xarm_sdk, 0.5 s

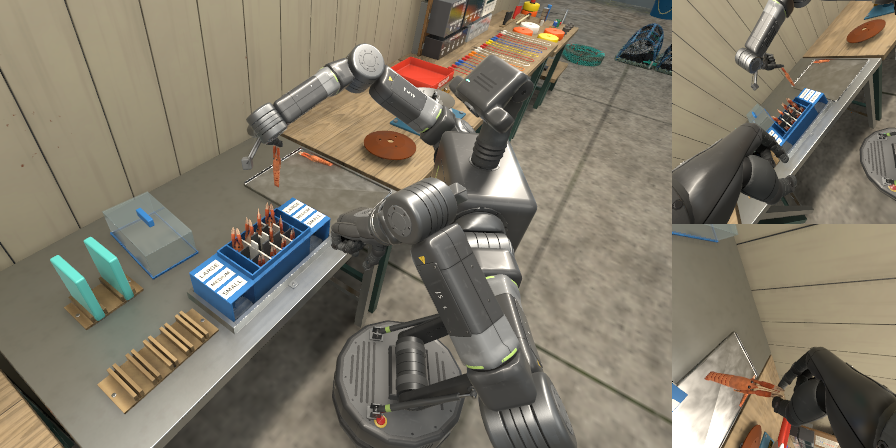R 515 -168 1154, -38 -60 -70, 85 -53 0, 4, tips 15 33 124, 16 59 126, 7 44 68, -10 41 61, -21 40 55. L 261 303 1236, 0 0 -100, -65 76 0, 9, tips 15 -30 124, 16 -65 126, 6 -43 74, -10 -40 66, -21 -40 59. Base. Camera 300 783 1753, 2 -73 -68, -99 -9 7
right.set_servo_cartesian([515.0, -168.4, 1153.9, -179.7, 45.4, 58.1])
right.set_gripper_position(34)
right.move_thumb(15.2, 32.8, 124.2)
right.move_index(15.6, 59.4, 125.7)
right.move_middle(6.7, 43.9, 68.4)
right.move_ring(-9.7, 41.1, 61.1)
right.move_little(-21.0, 40.3, 55.2)
left.set_servo_cartesian([261.3, 302.8, 1236.0, 180.0, -0.2, -139.8])
left.set_gripper_position(83)
left.move_thumb(14.9, -29.6, 124.3)
left.move_index(15.5, -64.6, 125.8)
left.move_middle(6.4, -43.3, 74.3)
left.move_ring(-9.7, -39.9, 66.1)
left.move_little(-21.4, -39.5, 59.1)
base.move(0.0, 0.0, 0.0)

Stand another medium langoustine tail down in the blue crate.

right.set_servo_cartesian([516.7, -55.2, 1208.4, -179.5, 47.9, 80.1])
right.set_gripper_position(0)
right.move_thumb(17.2, 36.7, 123.2)
right.move_index(16.5, 56.1, 124.7)
right.move_middle(6.6, 43.8, 68.6)
right.move_ring(-9.8, 41.3, 61.0)
right.move_little(-20.6, 40.3, 55.2)
left.set_servo_cartesian([261.4, 302.8, 1235.9, 180.0, -0.1, -139.8])
left.set_gripper_position(84)
left.move_thumb(14.8, -29.6, 124.3)
left.move_index(16.1, -64.8, 125.8)
left.move_middle(6.3, -43.3, 74.5)
left.move_ring(-9.8, -40.6, 65.5)
left.move_little(-21.2, -39.5, 58.5)
base.move(0.0, -0.1, 0.0)
